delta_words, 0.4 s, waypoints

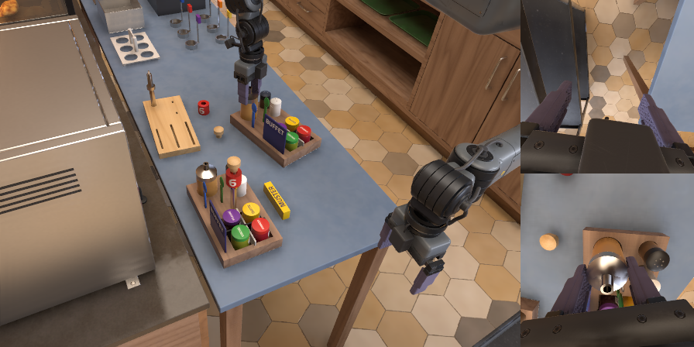R 6 741 1056, 0 100 0, 57 0 82, 51. L 299 672 440, 0 100 0, -38 0 92, 94. Base. Camera 851, 4 71 70, 100 -5 0

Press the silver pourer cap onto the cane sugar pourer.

R down 8 close 10 L right 0 B500500500
